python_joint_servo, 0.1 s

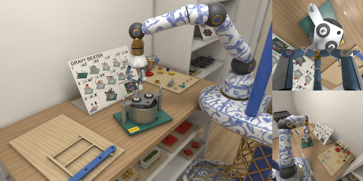R joints -67 37 -30 76 19 72 -65, 413 399 1070, -1 -1 -100, -20 98 -1, 16, tips 0 -17 132, 14 7 132, -13 7 132. Torso joints 584. Base. Camera -200 1094 1526, 59 -65 -47, -74 -67 0
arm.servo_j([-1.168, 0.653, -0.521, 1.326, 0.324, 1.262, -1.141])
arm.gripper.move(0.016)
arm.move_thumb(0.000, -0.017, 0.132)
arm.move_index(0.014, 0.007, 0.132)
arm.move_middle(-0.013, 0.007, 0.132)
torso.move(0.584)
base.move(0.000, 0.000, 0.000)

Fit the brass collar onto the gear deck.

arm.servo_j([-1.168, 0.655, -0.519, 1.332, 0.325, 1.254, -1.141])
arm.gripper.move(0.001)
arm.move_thumb(0.000, -0.012, 0.128)
arm.move_index(0.004, 0.001, 0.125)
arm.move_middle(-0.004, 0.003, 0.126)
